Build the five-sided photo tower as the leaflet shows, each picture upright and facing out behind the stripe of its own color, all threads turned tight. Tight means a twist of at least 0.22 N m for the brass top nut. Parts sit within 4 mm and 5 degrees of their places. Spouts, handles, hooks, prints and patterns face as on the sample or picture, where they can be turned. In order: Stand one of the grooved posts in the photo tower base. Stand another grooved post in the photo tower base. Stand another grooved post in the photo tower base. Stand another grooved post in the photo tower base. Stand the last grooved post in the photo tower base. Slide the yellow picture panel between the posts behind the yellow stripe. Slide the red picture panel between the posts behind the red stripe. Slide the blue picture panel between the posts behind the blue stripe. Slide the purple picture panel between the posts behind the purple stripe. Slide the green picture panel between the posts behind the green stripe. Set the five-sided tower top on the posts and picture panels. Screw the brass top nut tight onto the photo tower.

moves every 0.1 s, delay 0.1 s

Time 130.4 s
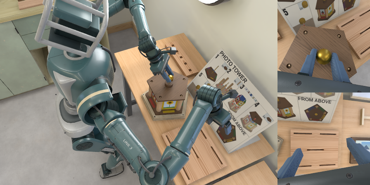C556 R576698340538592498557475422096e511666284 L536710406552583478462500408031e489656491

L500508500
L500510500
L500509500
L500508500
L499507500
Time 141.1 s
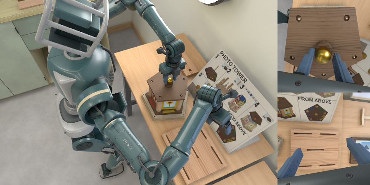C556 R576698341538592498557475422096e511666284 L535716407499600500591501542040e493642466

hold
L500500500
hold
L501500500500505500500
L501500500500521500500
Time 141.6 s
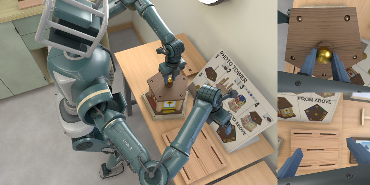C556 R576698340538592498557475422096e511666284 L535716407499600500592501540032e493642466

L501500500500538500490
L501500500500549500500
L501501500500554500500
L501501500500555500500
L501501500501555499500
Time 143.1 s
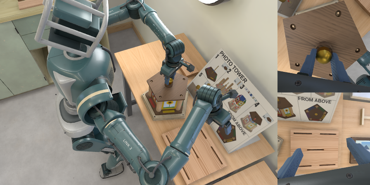C556 R576698340538592498557475422096e511666284 L535716406499600499417499444032e497658472

L500502500500556499500
L500502500500556499500
L500502500499555499500
L500502500499555499500
L500502500499556499500
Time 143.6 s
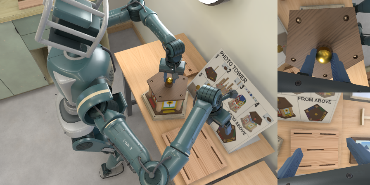C556 R576698340538592498557475422096e511666284 L535716406499600499410499543032e498662472

L500502500500556499500
L500502500499556499500
L500502500499556500500
L500503500499555500500
L499503500499555500500
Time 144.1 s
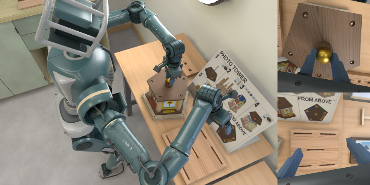C556 R576698340538592498557475422096e511666284 L535716406499600500491500600032e499665472

L499503500499556500500
L499503500499555500500
L499503500499551500500
L499503500499543500500
L499503500499526500500
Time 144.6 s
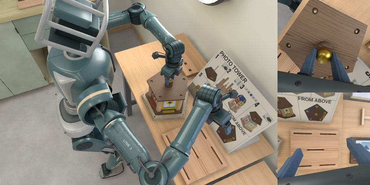C556 R576698340538592498557475422096e511666284 L535716406500600500576500565032e499667472

hold
hold
L499503500500500501510
L499503500500500501508
hold
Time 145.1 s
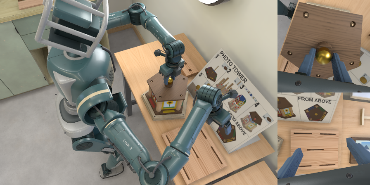C556 R576699340538592498557475422096e511666284 L535716407499600500581501559040e499667472

L500500500
hold
L500500500500488500500
L500500500500469500500
L500500500500455500500
L500499500500448500500
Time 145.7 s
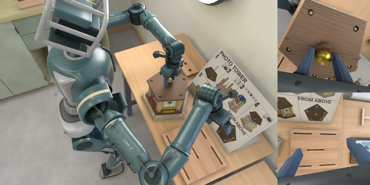C556 R576698340538592498557475422096e511666284 L535716407499600500560501580040e499667472

L500499500500446500500e499492500
L500500500500445500500
L500500500500444500500
L500500500500444500500
L500500500500445500500
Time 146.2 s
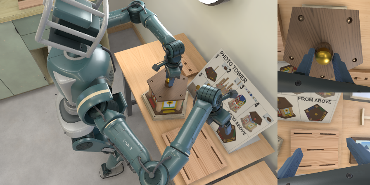C556 R576698340538592498557475422096e511666284 L535716407499600499463500593040e498663472

L500500500500445500500
L500500500500444500500
L500500500500444500500
L500499500500445500500
L500499500500445500500
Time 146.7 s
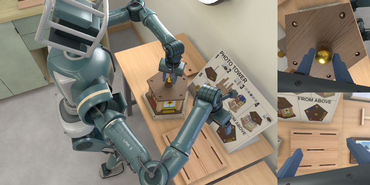C556 R576698340538592498557475422096e511666284 L535716407499600499401499515040e498661472

L501500500500445500500
L501500500500444500500e498491499
L500500500500444500500
L500500500500445500500
L500500500500445500500
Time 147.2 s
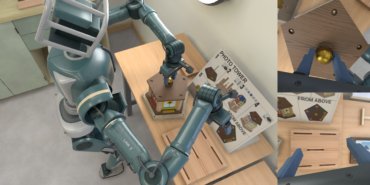C556 R576698340538592498557475422096e511666284 L535716407499600500437499422040e497657472

L500500500500445500500
L500500499499445500500
L500500500500444500500
L500499500500444500500e497487496
L500499500500445500500
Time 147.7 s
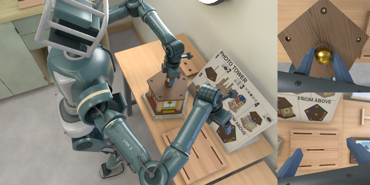C556 R576698340538592498557475422096e511666284 L535716407499600500535500406040e496652470

L500500500500445500500
L500500500499444500500
L500500500499444500500
L500499500500445500500
L500500500500448501500
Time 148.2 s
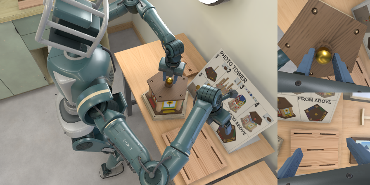C556 R576698340538592498557475422096e511666284 L535716407500600500598500482040e494646468

L501499499499451500500
L500500500500465500500
L500500500500485500500
L500500500
hold
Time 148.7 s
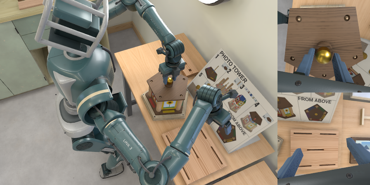C556 R576698340538592498557475422096e511666284 L535716406499600500591501542040e493643467

L500500500500500500485
hold
L500500500
hold
hold
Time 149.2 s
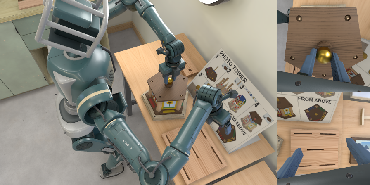C556 R576698340538592498557475422096e511666284 L535716406499600499591501542032e493643467

L501500501500512500500
L500500501500531500490
L500500501501545500500
L501500501501552500500
L501501501500554500500
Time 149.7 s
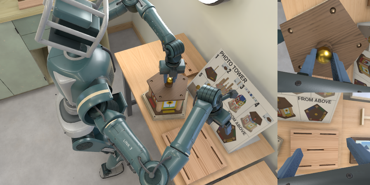C556 R576698340538592498557475422096e511666284 L535716406499600499599501483032e495647469

L501501501500555499500
L501501501501556499500
L501501501501556499500
L501501501500555499500
L501501501500555499500
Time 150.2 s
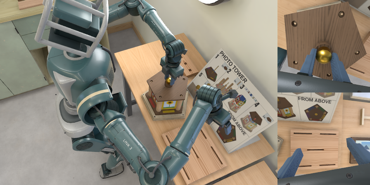C556 R576698340538592498557475422096e511666284 L535716406499600499536500407032e496653471

L501501500500555499500
L501501500500555499500
L501502500500556499500
L501502500500556499500
L501502500500556499500
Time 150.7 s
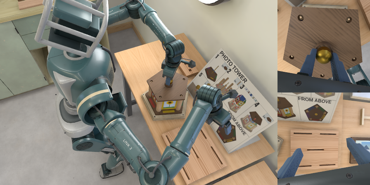C556 R576698340538592498557475422096e511666284 L535716407499600500438499421032e497658472

L501502500499555499500
L501502500499555499500
L500502500499556499500
L500502500500556499500
L500502499500556499500
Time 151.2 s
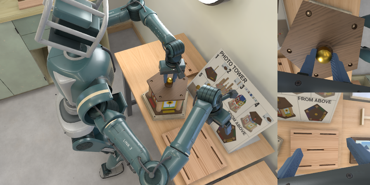C556 R576699340538592498557475422096e511666284 L535716407499600499401499513032e498661472

L500502499500556499500
L500502500500555499500
L499502500499555499500
L499502500499556500500
L499502500499556500500
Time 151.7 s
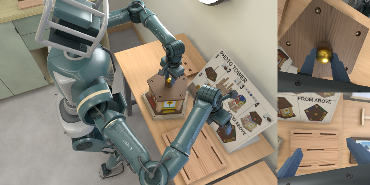C556 R576699340538592498557475422096e511666284 L535716406499600500461500592032e499664472

L499502500499556500500
L499502500499556500500
L499503500499556500500
L499503500499553500500
L499503501499549500500
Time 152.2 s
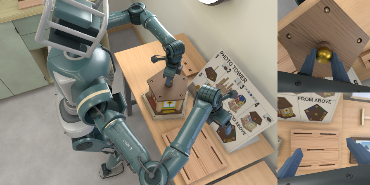C556 R576698340538592498557475422096e511666284 L535716406499600500558500581032e499667472

L499503501499535500500
L499503501500516500500
hold
hold
L499503501500500501510
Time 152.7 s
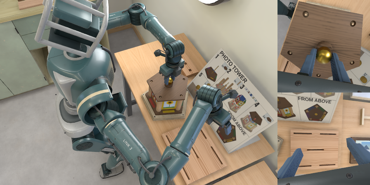C556 R576698340538592498557475422096e511666284 L535716406500600500581501558032e499667472

L499503501500500501508
hold
hold
L500499499500495499500
L500500499500479500500
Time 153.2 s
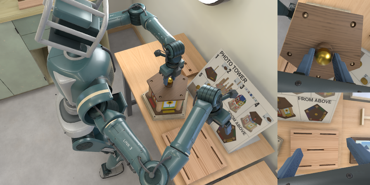C556 R576698340538592498557475422096e511666284 L535717407499600500579501561040e499667472

L500500500500462500500
L500500500500451500500
L500500500500446500500e499492500
L500500500500445500500
L500499500500445500500
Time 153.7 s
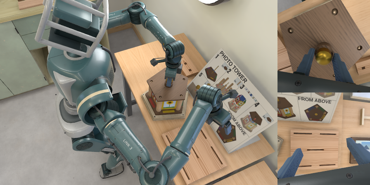C556 R576698340538592498557475422096e511666284 L535717406499600500504500600040e499665472

L500500500499444500500
L500500500500444500500
L500500500500445500500
L500499500500445500500
L500500500500444500500
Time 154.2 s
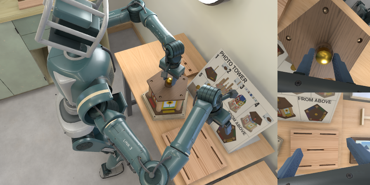C556 R576698340538592498557475422096e511666284 L535717406499600499416500554040e498663472

L500500500500444500500
L500500500500445500500
L500500500499445500500
L500500500499445500500
L501499500500444500500
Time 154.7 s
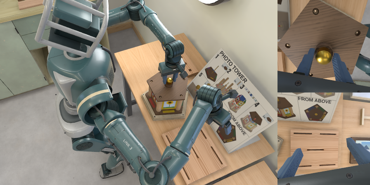C556 R576698340538592498557475422096e511666284 L535717406499600499411499455040e498660473

L501499500500444500500e498489498
L500500500500445500500
L500500500500445500500
L500500500500445500500
L500500500500444500500
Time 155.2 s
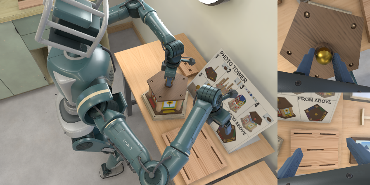C556 R576698340538592498557475422096e511666284 L535717407500600500493500400040e497655471

L500500500499444500500
L500500500499445500500
L500500500500445501500
L500499499500445501500e497487494
L500499500500445500500
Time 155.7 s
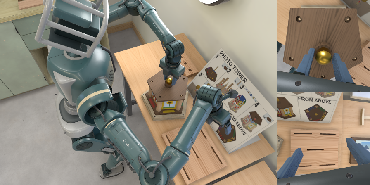C556 R576698340538592498557475422096e511666284 L535717406499600500582501443040e496650470

L500499500499444500500
L500500500499445500500
L500500500500449500500
L500499500500457500500
L500500500500475500500e497492495
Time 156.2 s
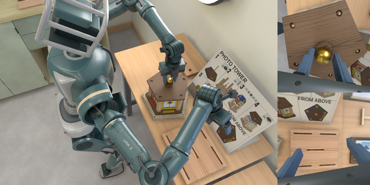C556 R576699340538592498557475422096e511666284 L535717407500600500594501535040e494644467

hold
L500500500500499500500
hold
hold
L500500500500500500485
hold
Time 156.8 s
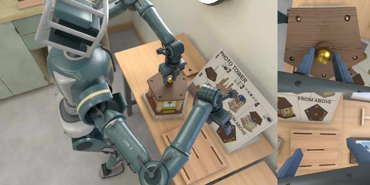C556 R576698340538592498557475422096e511666284 L535717407500600500591500542038e493643466

hold
hold
L501500500500505500500
L501500500500521500500
L501500500500538500490
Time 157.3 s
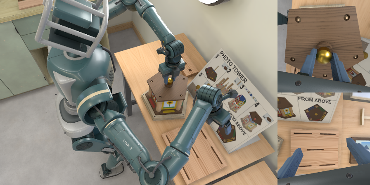C556 R576698340538592498557475422096e511666284 L535717406499600500596501529031e494644467

L501500500500549500500
L501500500500554500500
L501501500501556500500
L501501501501556500500
L501501501500556500500
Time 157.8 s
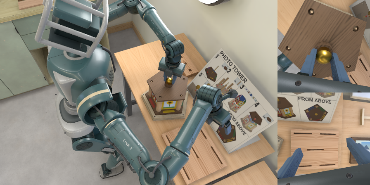C556 R576698340538592498557475422096e511666284 L535717406499600500578500437031e495650470

L501501500500556500500
L501501500500556499500
L501501500500556499500
L501501500500556499500
L501501500500555499500
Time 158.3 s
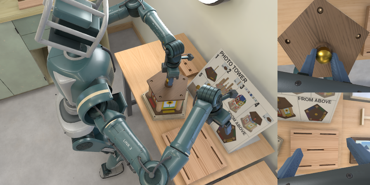C556 R576698340538592498557475422096e511666284 L535716406499600499485499401031e497655471

L501502500500555499500
L501502500500555499500
L500502500500556499500
L500502500500556499500
L500502500500556499500
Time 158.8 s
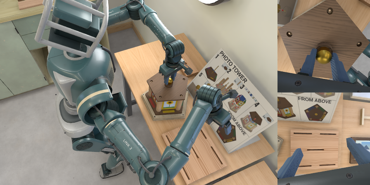C556 R576698340538592498557475422096e511666284 L535716406499600499407499463031e498660472

L500502500500556499500
L500502500500555499500
L500502500500555499500
L500502500500556499500
L500502500500556499500
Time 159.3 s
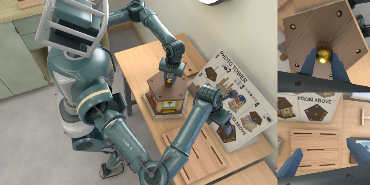C556 R576699340538592498557475422096e511666284 L535716406499600500421499561031e498663472

L500502500499556499500
L500502500499556499500
L499502500499555499500
L499502500499555500500
L499502500499556500500
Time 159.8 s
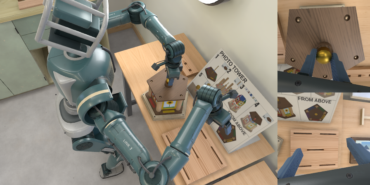C556 R576699340538592498557475422096e511666284 L535716406499600500512500599031e499665472

L499502500499555500500
L499503500499552500500
L499503500499544500500
L499503501499526500500
hold
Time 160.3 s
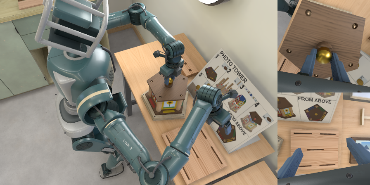C556 R576698340538592498557475422096e511666284 L535716406500600500581500559031e499667472

L499502501500501501500
hold
hold
L499502501500499501510
L499502501500499501509
hold
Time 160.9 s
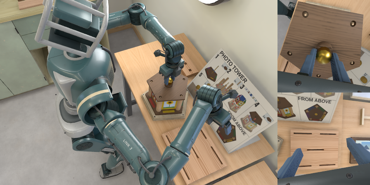C556 R576698340538592498557475422096e511666284 L535717407500600500581501558040e499667473

hold
L500501499500497500500
L500501499500485500500
L500500500500472500500
L500499500500459500500
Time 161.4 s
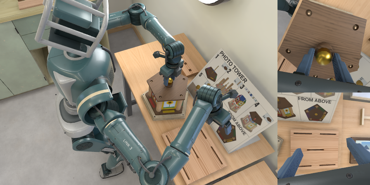C556 R576698340538592498557475422096e511666284 L535717407499600500566501575040e499667473

L500500500500450500500
L500500500500446500500e499493500
L500500500500445500500
L500499500499446500500
L500500500499446500500
